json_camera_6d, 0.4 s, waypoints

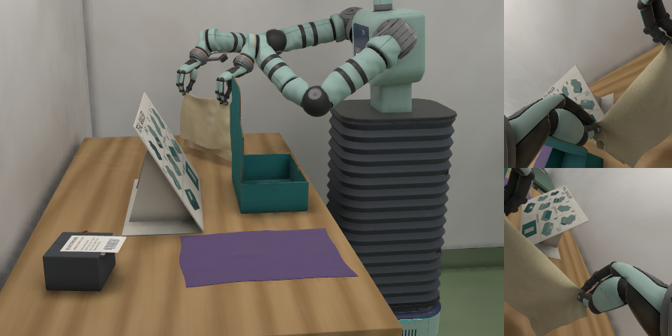R -219 -249 2072, -11 98 19, -70 6 -71, 0, tips 16 38 102, 17 49 103, 3 36 104. L -86 -207 1945, -12 98 19, 70 -5 71, 0, tips 18 -36 103, 16 -48 104, 4 -37 105. Base. Camera 600, 0 -95 -30
{"right": {"position": [-0.219, -0.249, 2.072], "rotation": [0.704, 0.208, -0.680, -0.702, 0.058, -0.709], "gripper": 0.000, "thumb": [0.016, 0.038, 0.102], "index": [0.017, 0.049, 0.103], "middle": [0.003, 0.036, 0.104]}, "left": {"position": [-0.086, -0.207, 1.945], "rotation": [-0.701, -0.213, 0.680, 0.704, -0.053, 0.709], "gripper": 0.000, "thumb": [0.018, -0.036, 0.103], "index": [0.016, -0.048, 0.104], "middle": [0.004, -0.037, 0.105]}, "base": [0.000, 0.000, 0.000]}

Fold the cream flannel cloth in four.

{"right": {"position": [-0.233, -0.246, 2.066], "rotation": [0.746, 0.202, -0.635, -0.656, 0.055, -0.753], "gripper": 0.000, "thumb": [0.015, 0.054, 0.094], "index": [0.017, 0.040, 0.100], "middle": [0.004, 0.030, 0.101]}, "left": {"position": [-0.088, -0.207, 1.944], "rotation": [-0.748, -0.200, 0.633, 0.653, -0.054, 0.755], "gripper": 0.000, "thumb": [0.016, -0.054, 0.094], "index": [0.017, -0.036, 0.100], "middle": [0.004, -0.029, 0.100]}, "base": [0.000, 0.000, 0.000]}
